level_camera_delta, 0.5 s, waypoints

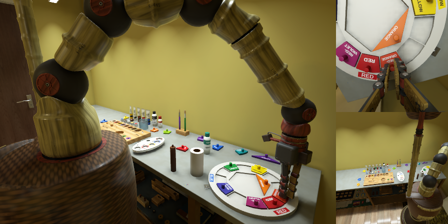R 379 406 470, 0 100 0, 87 0 49, 9. Base. Camera 446, -1 25 97, 100 3 0

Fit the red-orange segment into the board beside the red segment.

R500501499500500500515 B500500500
